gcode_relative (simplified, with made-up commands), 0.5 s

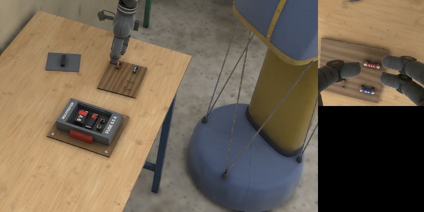R 672 -137 50, 16 2 -99, -64 -76 -12, 30, tips 0 -27 158, 15 26 160, -15 26 160. Base. Camera 1354 1005 1243, -42 -54 -73, -85 52 10

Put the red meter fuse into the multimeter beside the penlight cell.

G91 G1 X1.4 Y1.0 Z-20.9 A-1.6 B8.3 C0.4 S30.2
